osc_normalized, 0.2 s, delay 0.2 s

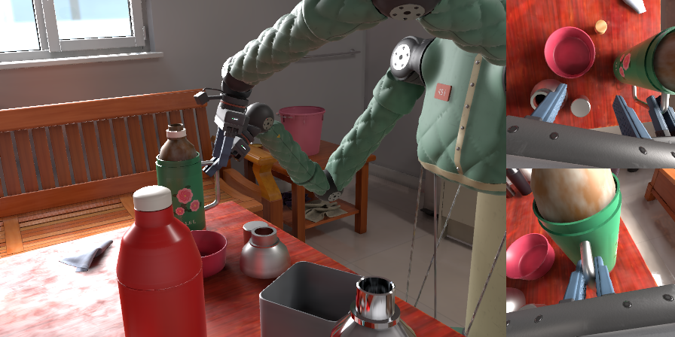R 734 -300 167, 78 8 -62, 10 -100 0, 13. L 749 -140 249, 29 -4 -96, -13 -99 0, 72. Base. Camera 1090 975 573, -34 -89 -29, -93 37 -4

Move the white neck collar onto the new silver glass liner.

[0.000, 0.000, 0.000, 0.000, 0.000, 0.000, 1.00, 0.082, -0.194, 0.202, -0.027, -0.114, -0.168, -0.31, 0.000, 0.000, 0.000]
